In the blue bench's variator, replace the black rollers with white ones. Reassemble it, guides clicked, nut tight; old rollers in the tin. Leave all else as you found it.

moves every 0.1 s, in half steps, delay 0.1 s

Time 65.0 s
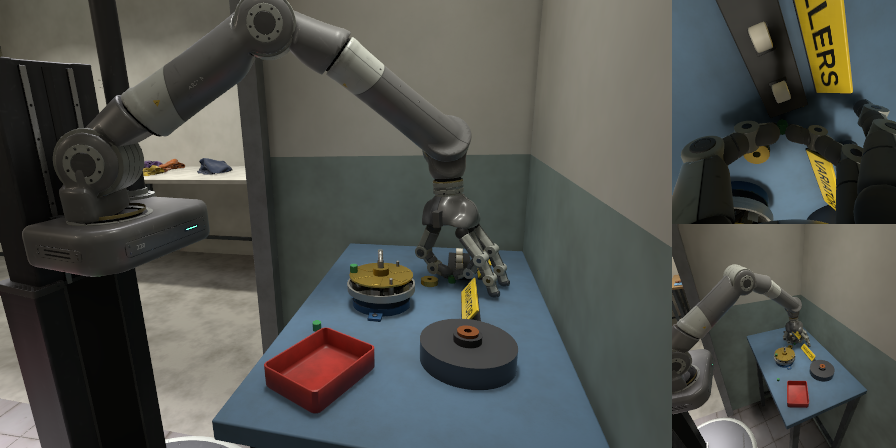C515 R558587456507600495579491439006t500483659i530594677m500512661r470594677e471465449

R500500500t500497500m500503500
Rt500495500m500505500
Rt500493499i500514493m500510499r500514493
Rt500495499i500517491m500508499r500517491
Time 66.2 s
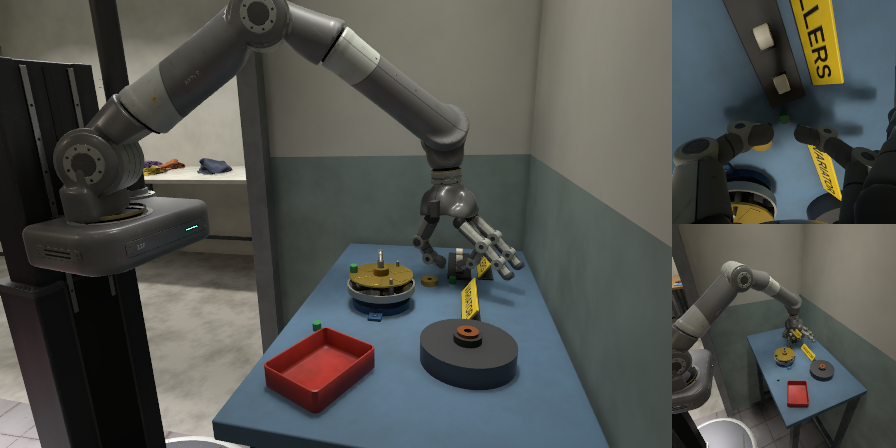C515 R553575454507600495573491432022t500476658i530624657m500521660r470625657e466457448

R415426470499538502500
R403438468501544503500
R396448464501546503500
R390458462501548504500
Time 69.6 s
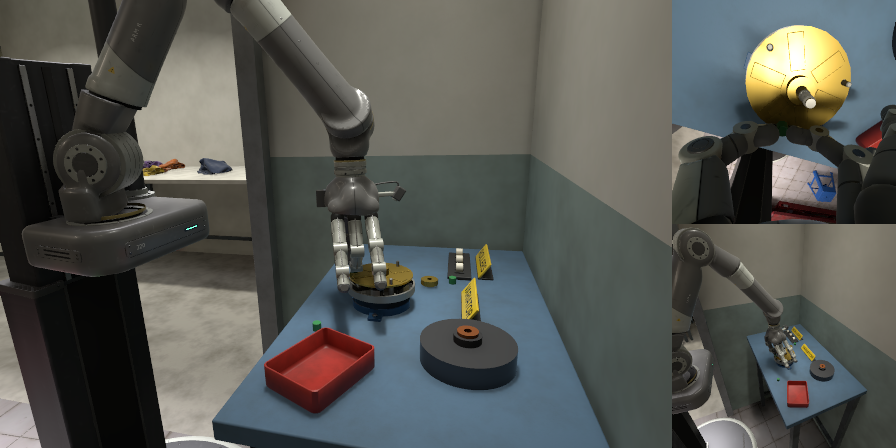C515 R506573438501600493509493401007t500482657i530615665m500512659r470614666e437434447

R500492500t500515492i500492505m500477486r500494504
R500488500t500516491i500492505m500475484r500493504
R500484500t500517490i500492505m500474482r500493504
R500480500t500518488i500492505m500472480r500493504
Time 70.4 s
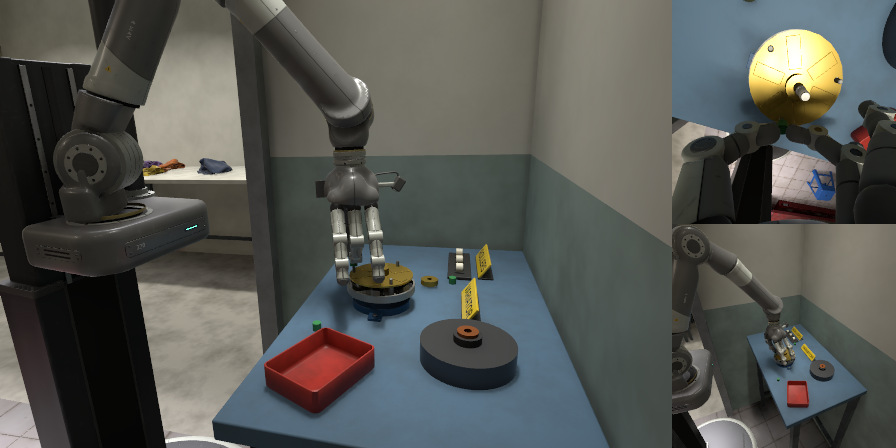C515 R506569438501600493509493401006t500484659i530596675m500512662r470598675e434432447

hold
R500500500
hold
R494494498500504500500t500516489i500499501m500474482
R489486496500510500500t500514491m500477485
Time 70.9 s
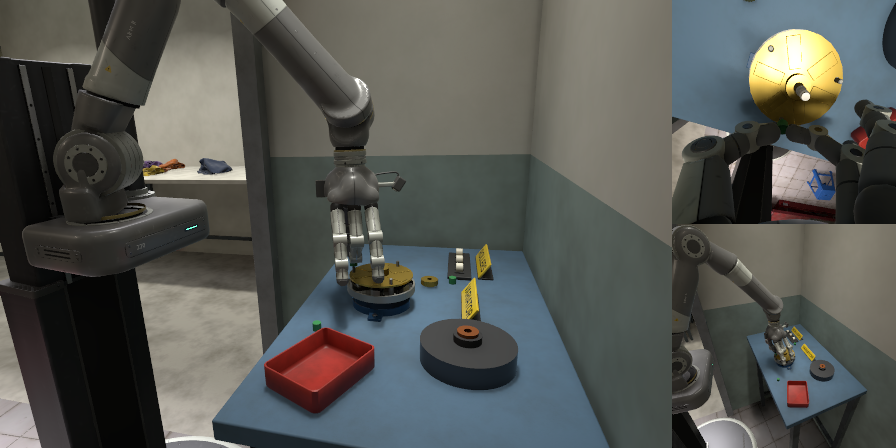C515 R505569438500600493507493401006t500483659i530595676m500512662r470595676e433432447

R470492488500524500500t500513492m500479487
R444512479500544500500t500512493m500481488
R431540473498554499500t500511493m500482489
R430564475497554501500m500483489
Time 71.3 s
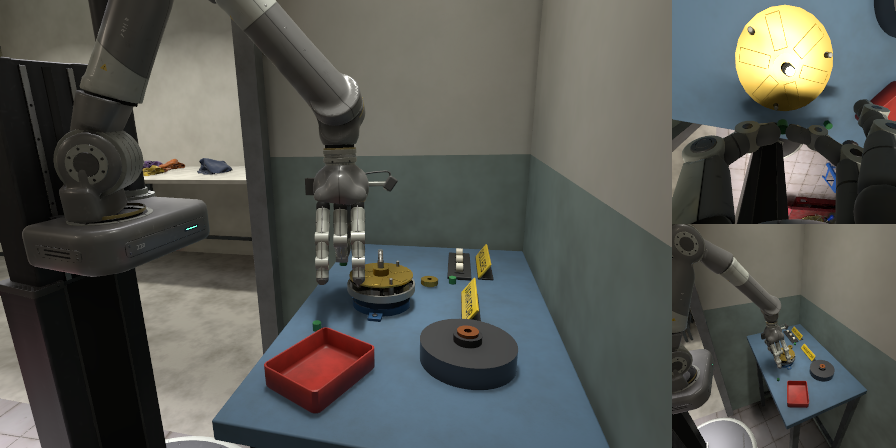C515 R495571434499600493478493403006t500483659i530594676m500512662r470595676e429430447

R447572481497542501500t500510494m500484490
R472566489498524499500
R487548496500510500500
R496530499
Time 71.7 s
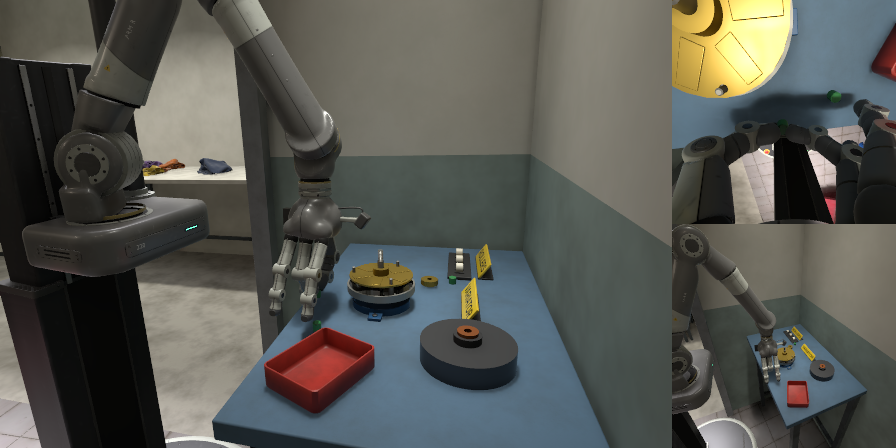C515 R487585431497600492458492410006t500483659i530594676m500512662r470595676e437434448

R500514500t500509494m500485491
hold
R500500500
hold
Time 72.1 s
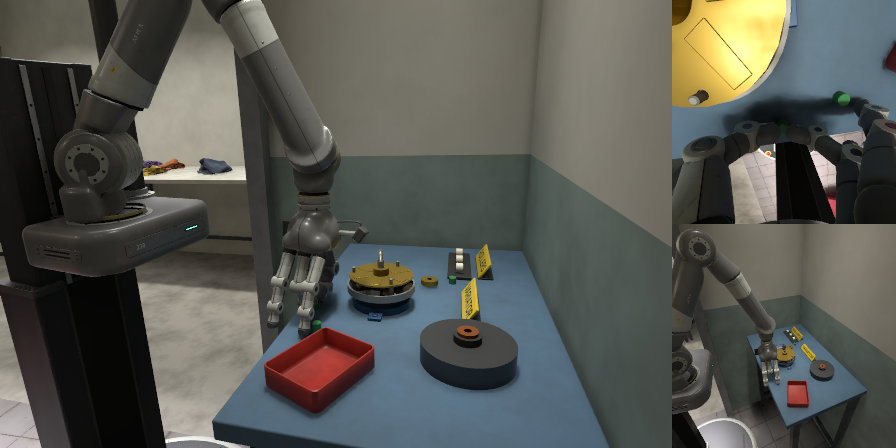C515 R487587431496600492458492410006t500483659i530594676m500512662r470595676e439435448

R500500500
Rt500505497m500492496
Rt500500501m500499500
Rt500498500m500501500
Rt500497500m500503500
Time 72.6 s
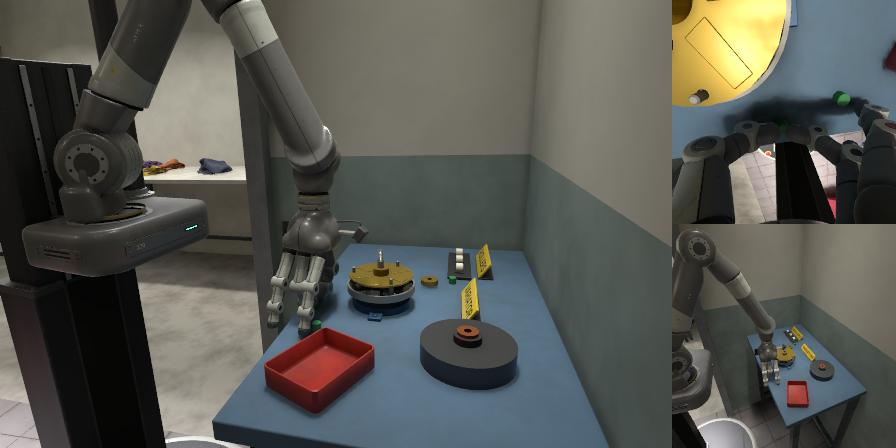C515 R487587431497600493458492410007t500483659i530594676m500512662r470595676e439435448

Rt500495500m500505500
Rt500492499i500509496m500509499r500508496
Rt500487500i500519490m500514499r500517491
Rt500491500i500523486r500523486
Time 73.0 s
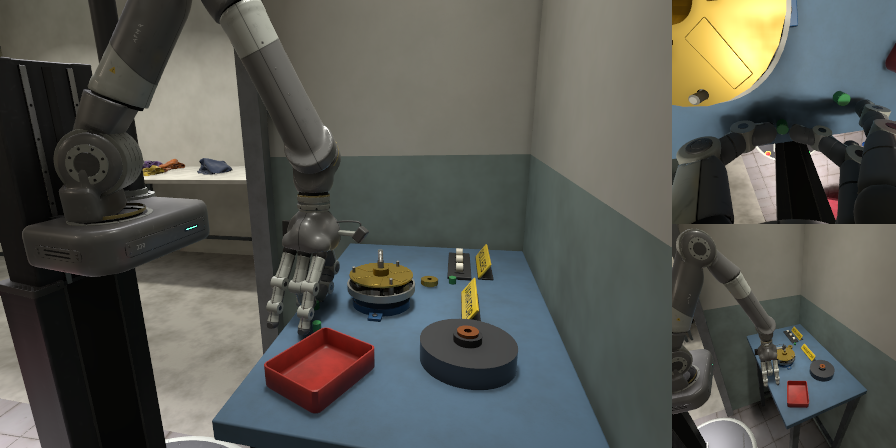C515 R487587431496600492458492410027t500473659i530607671m500523661r470606671e439435448

Rt500494499i500519487m500507499r500519487
Rt500498499i500512491r500512491
Ri500508493r500508493
hold
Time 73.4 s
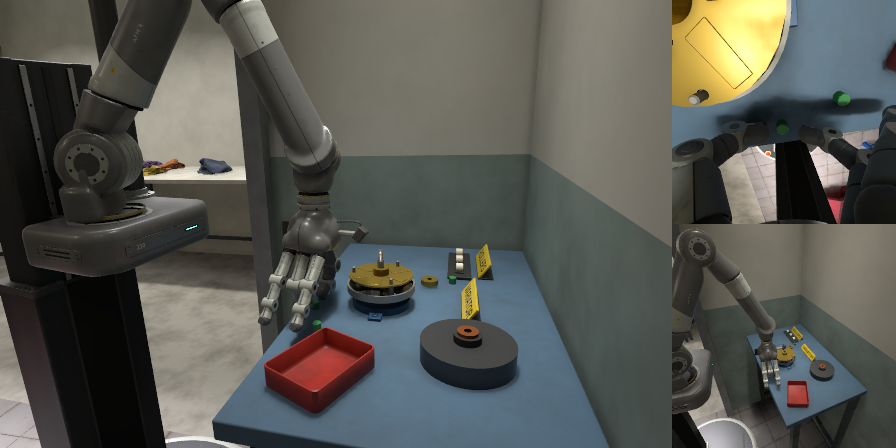C515 R487587431496600492458492410034t500470658i530622659m500527660r470622660e439435448

Ri500502498r500502498
Ri500505496r500505496
R500490500i500505496r500505496
R500474500
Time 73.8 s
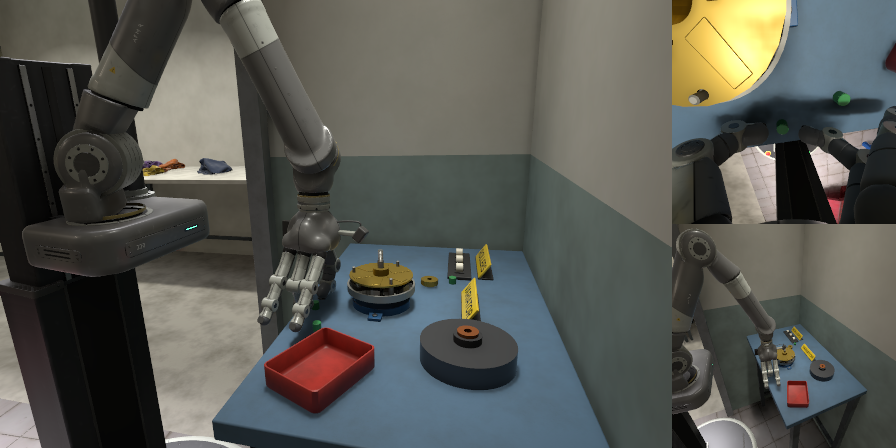C515 R487586431496600493458492410035t500470658i530625657m500527660r470624657e438434448

R516450501500482500500
R543428504503452499500
R565426507504428499500
R576444506504416499500
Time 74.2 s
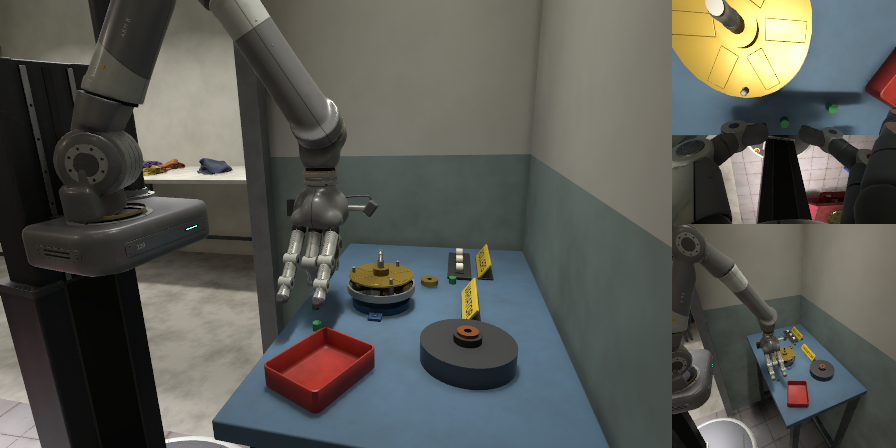C515 R497571432500600494497494400035t500470658i530624658m500527660r470623658e430430446

R580462507506412502500
R583480510506410502500
R584494508506408502500
R563512506504430501500
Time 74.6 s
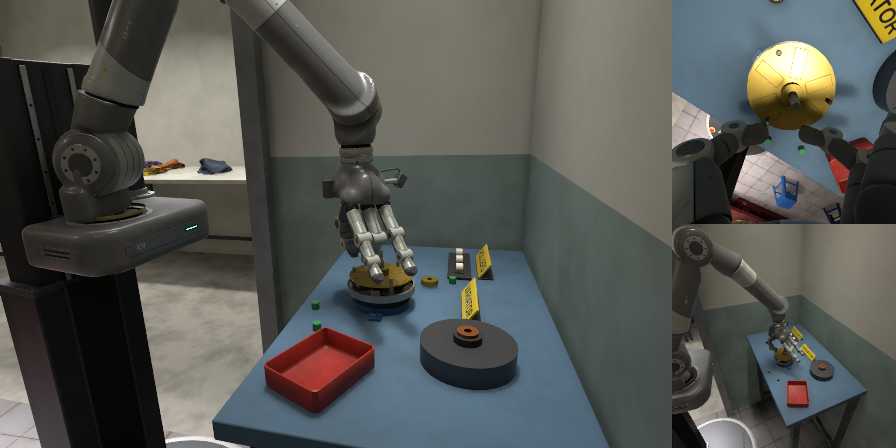C515 R513568434501600498555497417035t500470658i530623658m500527660r470623658e438434441

R537530504502458501500
R516536503501480498500
R504530501
R500518500
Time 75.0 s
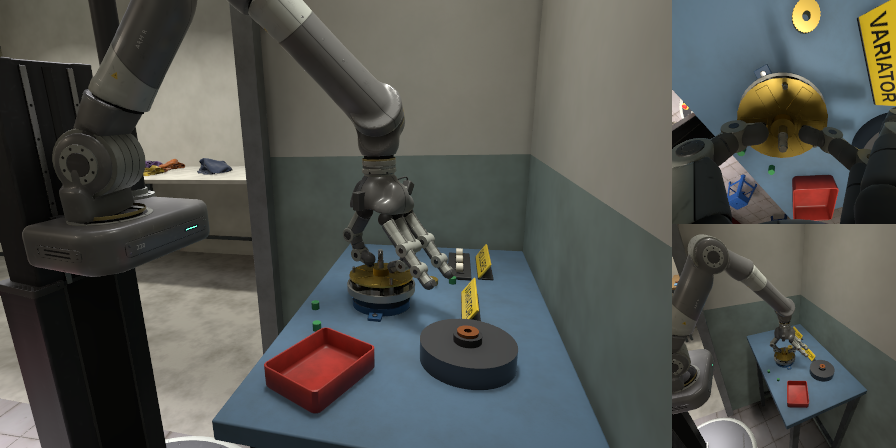C515 R519575435501600499571498429035t500470658i530623658m500527660r470623658e445438439

hold
hold
hold
R498500499t500505500m500495500
hold
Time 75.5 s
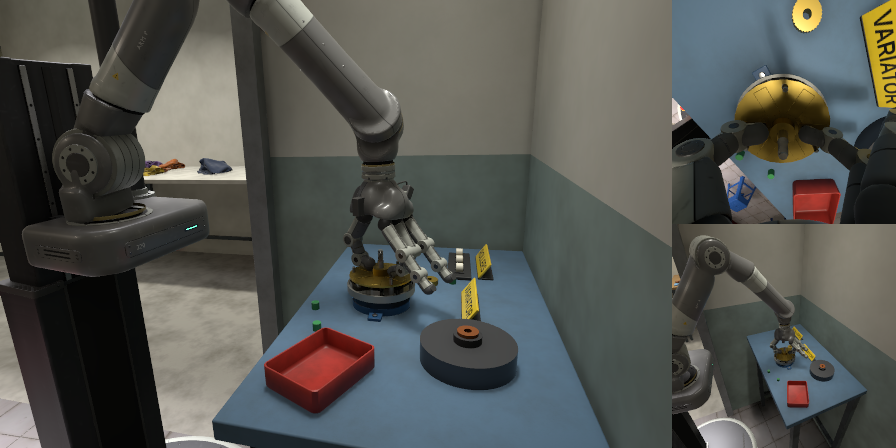C515 R519575435502600499571498429031t500471658i530623658m500526660r470623658e445439439

Rt500505500m500495500
Rt500504500m500495500
Rt500498500m500499500
Rt500501498i500499500m500494497r500499500
Rt500505496i500496504m500489494r500496503
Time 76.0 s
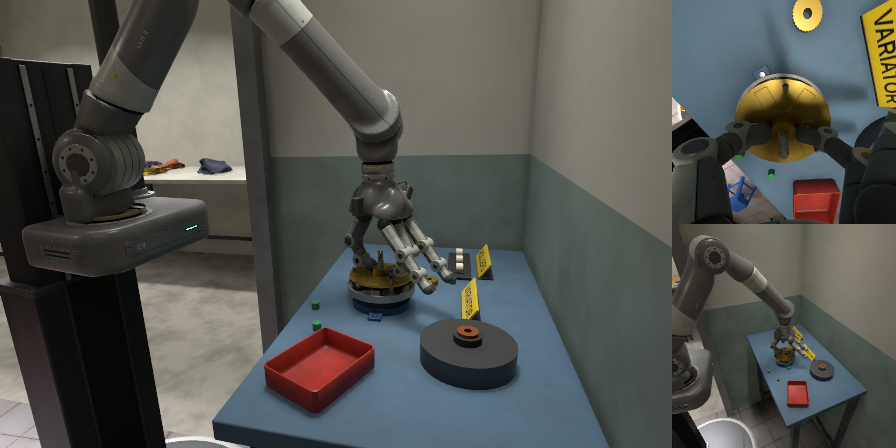C515 R519575435502600499571498429025t500473658i530621660m500521660r470621660e445439439

Rt500508496i500492506m500486493r500492506
Ri500492506m500488494r500493505
Rt500509497i500492506m500487494r500495503
Ri500492505r500498501
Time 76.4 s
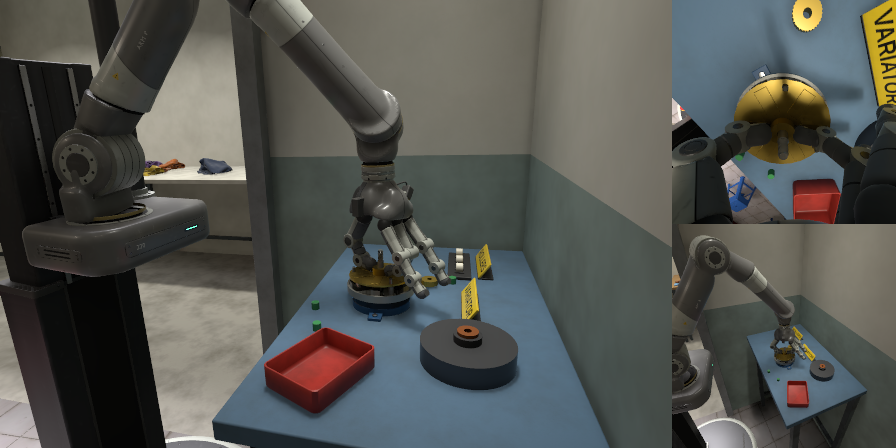C515 R519575434502600499571498429023t500474657i530613666m500520659r470608670e445439439

Ri500492505r500501499
Ri500493504r500503498
Ri500509494m500486494r500504498
Ri500509494
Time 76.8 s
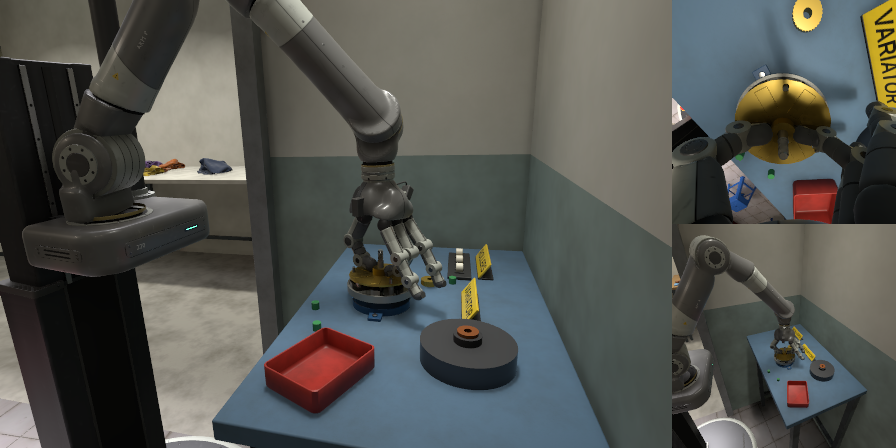C515 R519575435502600499571498429022t500475657i530610668m500520659r470606672e445439439

hold
Ri500508494r500503498
Ri500508494r500504497
Ri500507494r500504497
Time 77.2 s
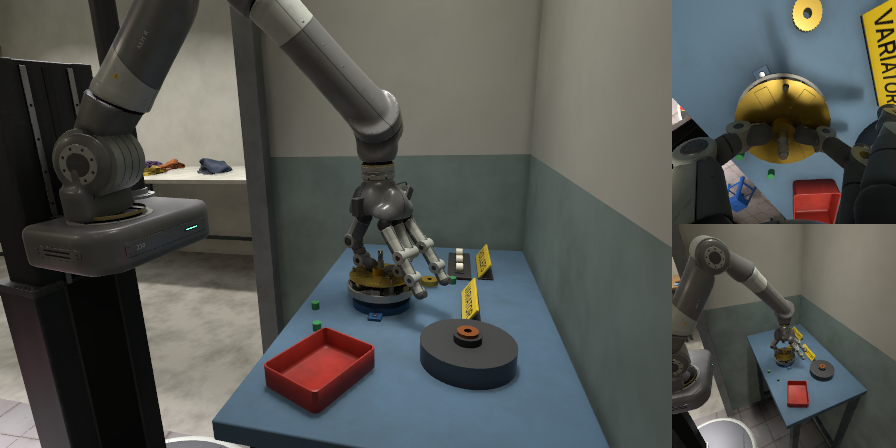C515 R519575434502600499571498429022t500475657i530620661m500520660r470609670e445439439

Rr500504497
hold
hold
hold
R500484500
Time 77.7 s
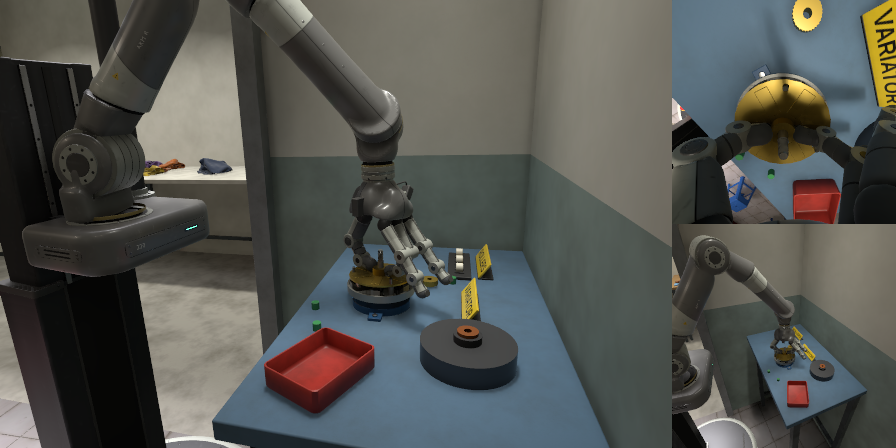C515 R519575434502600499571498429022t500475657i530619662m500520660r470612667e445439439

R500470500
R500460500
R500456500
R501454498
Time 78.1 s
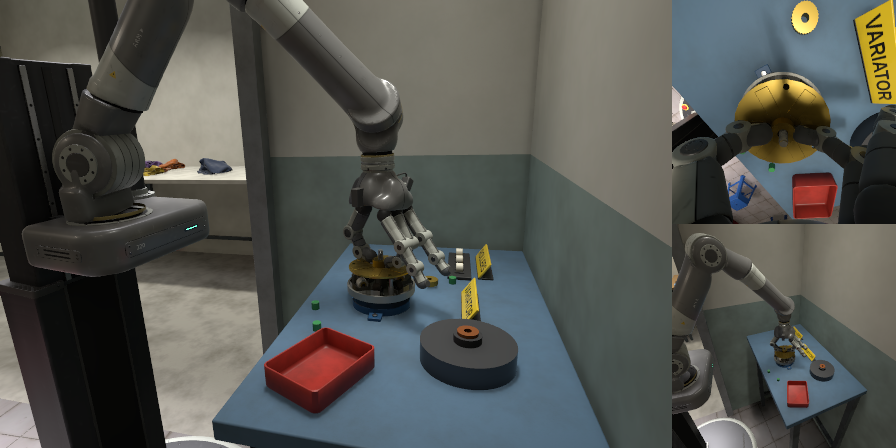C515 R519567435502600499571498429022t500475658i530619662m500520660r470612667e441436439

R500452500
R499444510501490503500
R498440527501476503500
R494458557500450500500
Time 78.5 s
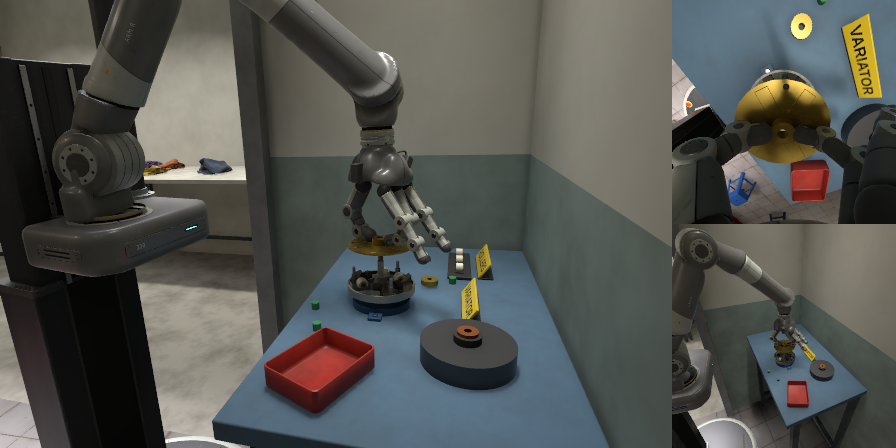C515 R519557436502600499574498433022t500475658i530619662m500520660r470612667e435432440

R490486587498424499500
R488520601500412500500
R488546601500412500500
R490568589500420500500
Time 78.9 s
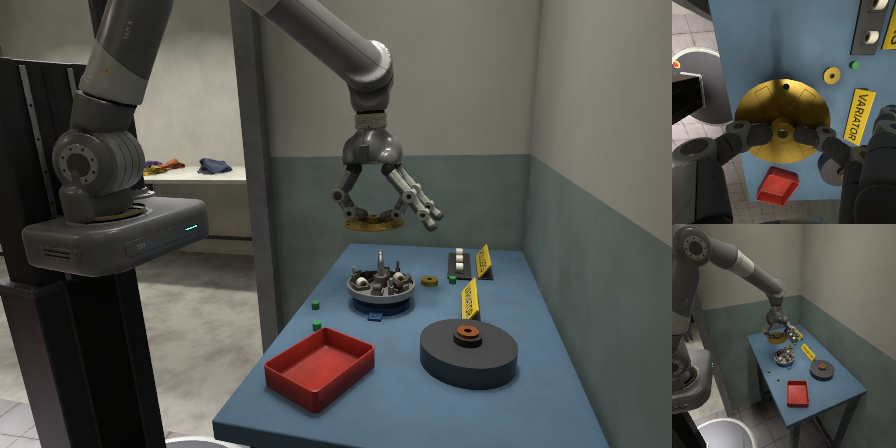C515 R516558458502600500600498493022t500475658i530619662m500520660r470612667e435432443

R490582581500428500500
R493594567502442501500
R494598551502456501500
R497586528501474498500
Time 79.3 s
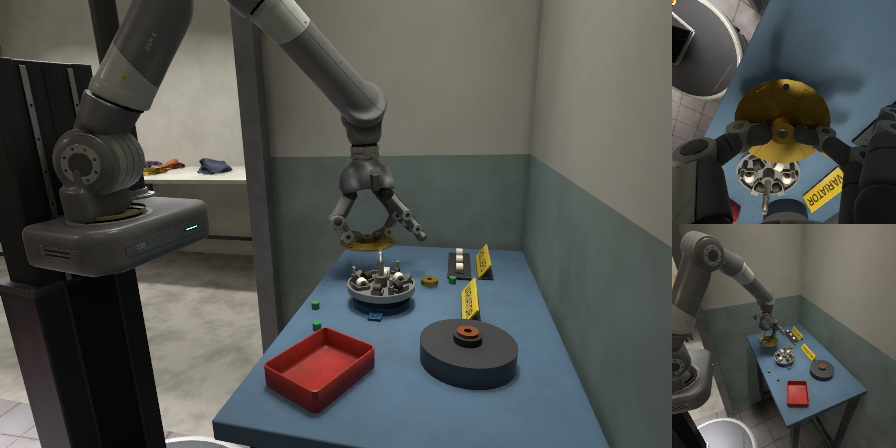C515 R514578473501600501592499539022t500475658i530619662m500520660r470612667e448440446

R498566514501488498500
R497542503
R499522497
R501508498
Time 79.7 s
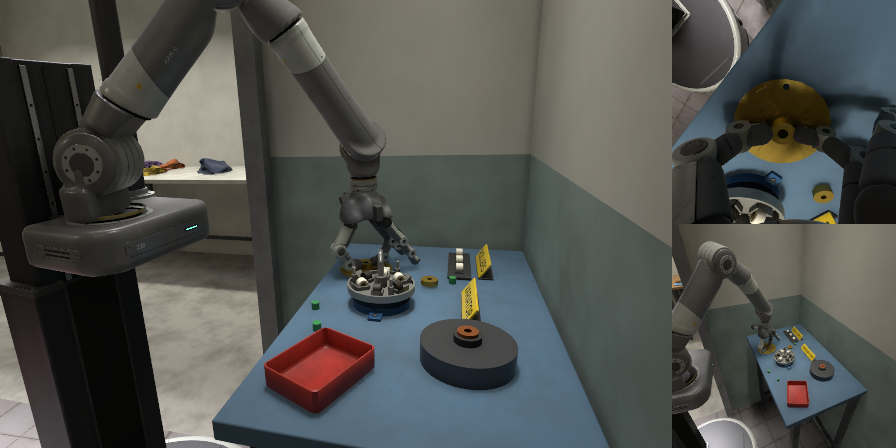C515 R514589475502600501590498544022t500475658i530619662m500520660r470612667e454445447

hold
hold
hold
Rt500504498i500502499m500493497r500503497
Rt500501500i500501500m500499500r500499500
